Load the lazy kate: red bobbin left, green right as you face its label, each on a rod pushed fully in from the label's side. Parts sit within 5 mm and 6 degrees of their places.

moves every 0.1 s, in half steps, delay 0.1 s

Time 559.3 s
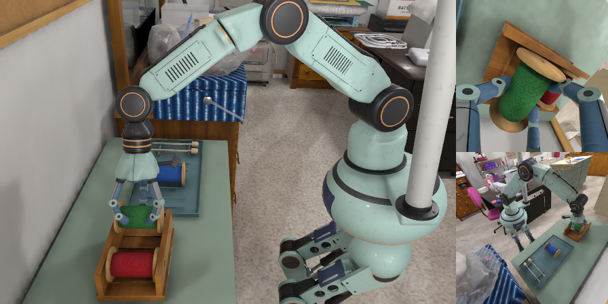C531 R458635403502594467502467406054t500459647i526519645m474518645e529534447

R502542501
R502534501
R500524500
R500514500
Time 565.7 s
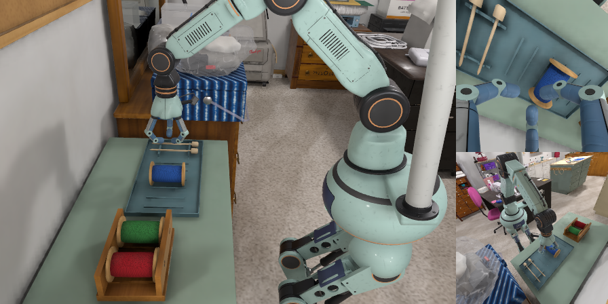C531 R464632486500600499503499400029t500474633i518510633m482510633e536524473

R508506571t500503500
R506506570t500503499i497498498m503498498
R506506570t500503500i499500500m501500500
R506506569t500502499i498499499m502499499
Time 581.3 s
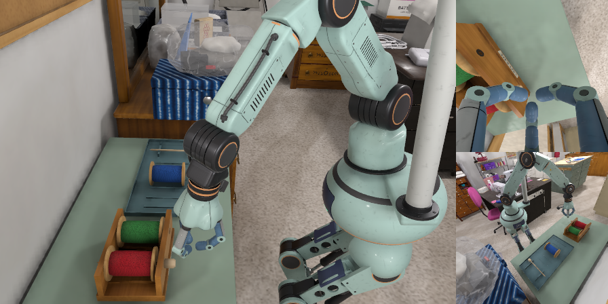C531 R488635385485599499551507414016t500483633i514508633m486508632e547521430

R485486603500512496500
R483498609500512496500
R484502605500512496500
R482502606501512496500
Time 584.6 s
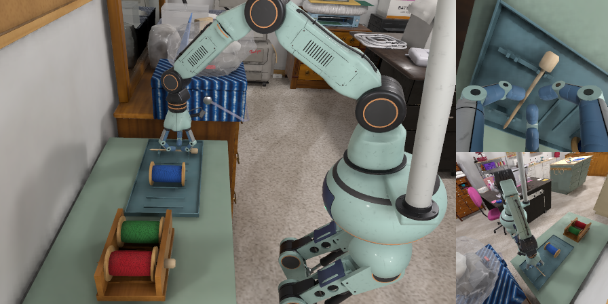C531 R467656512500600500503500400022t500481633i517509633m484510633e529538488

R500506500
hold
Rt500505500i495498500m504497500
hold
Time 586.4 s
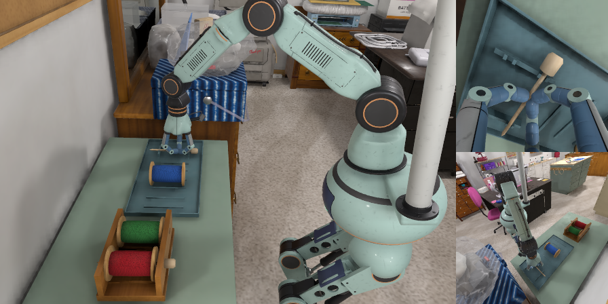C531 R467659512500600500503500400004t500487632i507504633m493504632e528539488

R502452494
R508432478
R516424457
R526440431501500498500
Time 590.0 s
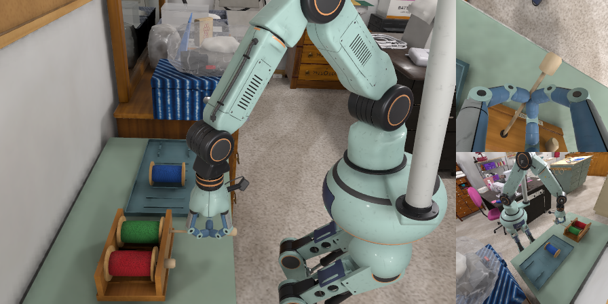C531 R497649405501600500501500400003t500488632i507504633m493504633e543521438

R489502500
R487502500
R487500500
R489500500
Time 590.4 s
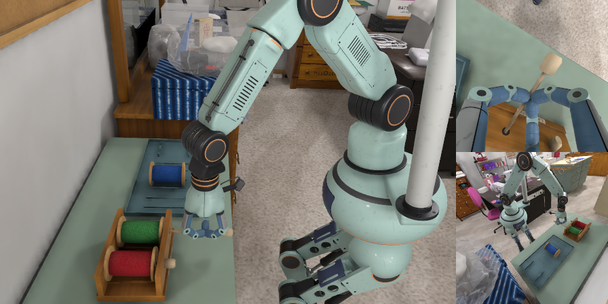C531 R494649405501600500501500400003t500488632i507504633m494504632e542522438

R492500499
hold
R498500499
hold
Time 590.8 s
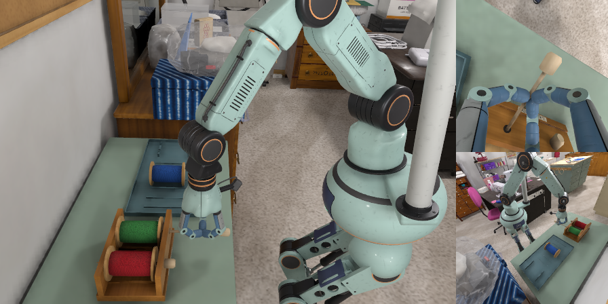C531 R493649405501600500501500400003t500488632i507504633m494504632e541523438

hold
R487500500
R477500500
R474502501
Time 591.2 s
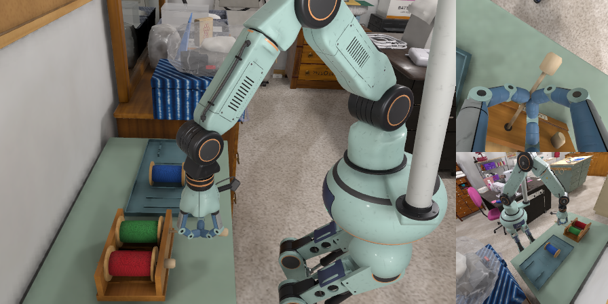C531 R491649405501600500501500400003t500488632i507504633m494504632e541524438

R478500500
R487500500t500501499i499499498m500499498
R496500500t500497500i505502499m495502499
Rt500495500i508505500m491504500
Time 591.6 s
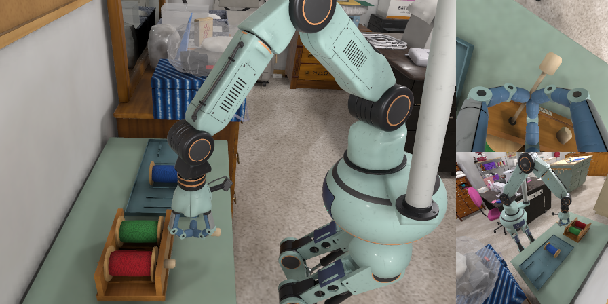C531 R487649405501600500501500400003t500487632i507504632m493504632e539526437

Rt500495501i508505501m491504501
hold
hold
Ri501500500m499501500
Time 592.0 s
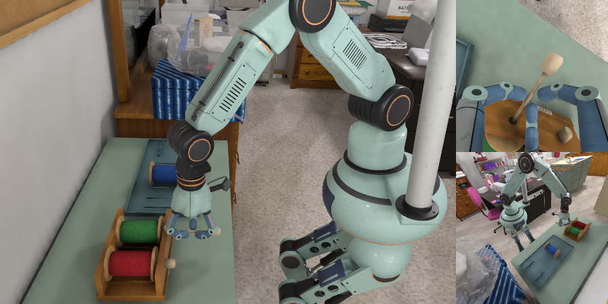C531 R487649405501600500501500400019t500482633i515509633m485508633e539526437

R502496501
R509478499
R519462501500496500500t500501500i499499500m501500500
R532466501500482500500t500503499i496498498m503498499
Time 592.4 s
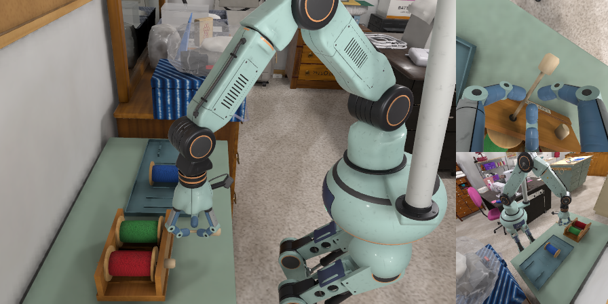C531 R488646405501600500501500400020t500482633i515509633m484509633e540524438

R542478503500470500500t500503500i497499500m503498500
R544490502501466503500t500502499i498499499m502499499
R544496503501464503500t500499500i501500500m500500501
R544498503499462502500t500502499i497498499m502499499
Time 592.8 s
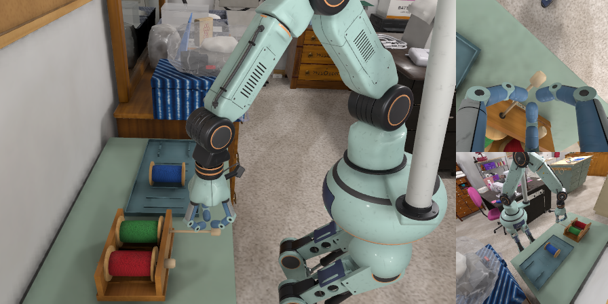C531 R497642406500600500522500403014t500485632i512507632m487508632e546518440

R545500504499464502500t500499500i501500500m500500501
R542504503500468500500t500502500i498499499m502499499
R535510503500470500500t500500501i501501501m500500501
R525526501500480500500
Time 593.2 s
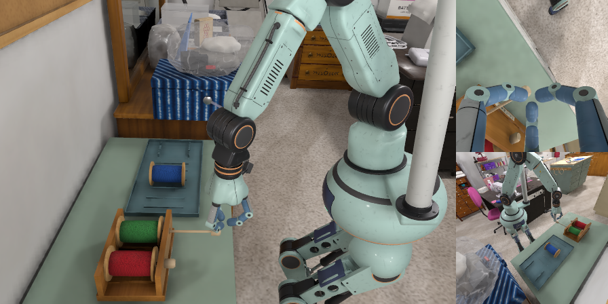C531 R506642407499600500547501412013t500485632i512507632m488507632e551514441

R510538502
R491530501
R475512499
R464502499500500504500
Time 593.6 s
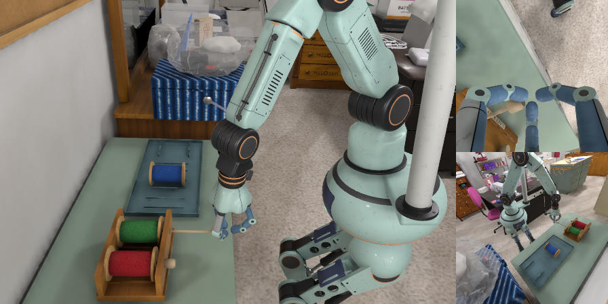C531 R507648407499600500552501415013t500485633i512507633m487507633e549516439

R460502500501500509500
R453504500500500511500
R449504498500500513500m500500499
R454502498500500513500
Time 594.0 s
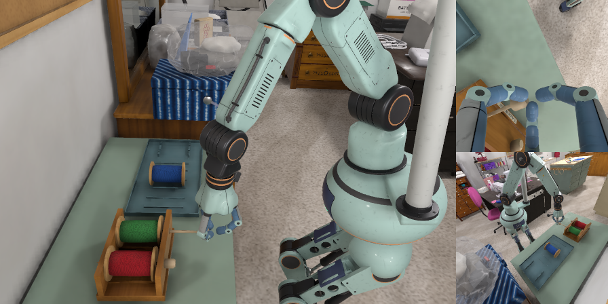C531 R497649407492600500552504415013t500485633i512507633m487508633e546519439

R462502499500500511500
R477502500500500506500t500501500
Rm500499500
R498500499499500502500
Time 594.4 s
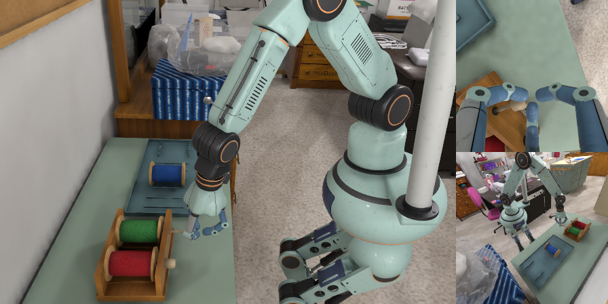C531 R491649406487599500552507415013t500486633i512507633m488508632e544520438

hold
Rm500499501
hold
R496502500
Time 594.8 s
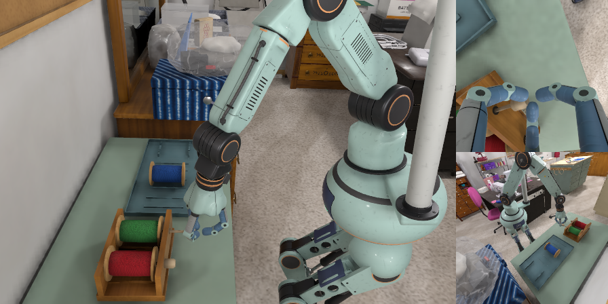C531 R491649406486599500552507415013t500486633i512507633m488508633e544520438

R491502501t500500499m500498500
R487502501
R487502501
R489502502
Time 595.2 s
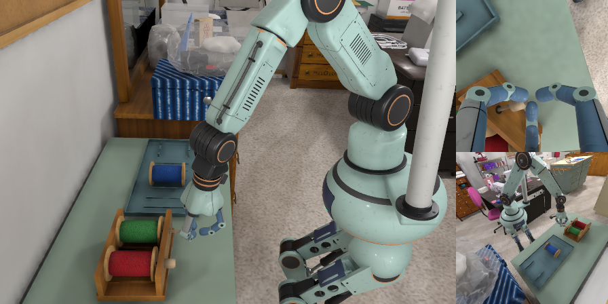C531 R488649406486599500552507415013t500486632i512507633m488507633e543521438

R489502502m499500500
R489502500
R487500500t500500501
R487500500
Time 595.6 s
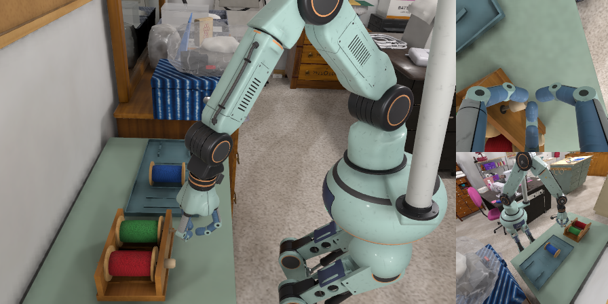C531 R486650407486599500552507415013t500486632i512507633m487507633e542522438

R489500500
R489500500
R487500500
R487500500
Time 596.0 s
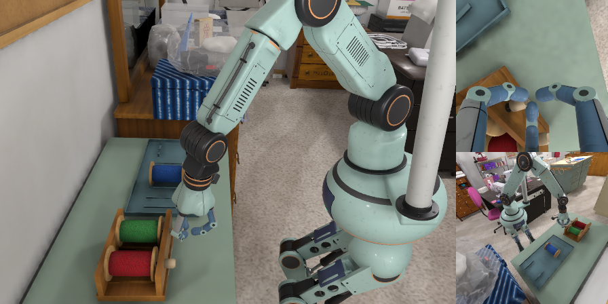C531 R484650407486599500552507415013t500486633i512507633m487507633e541523438

R487500500
R489502500
R494502500
R496500499
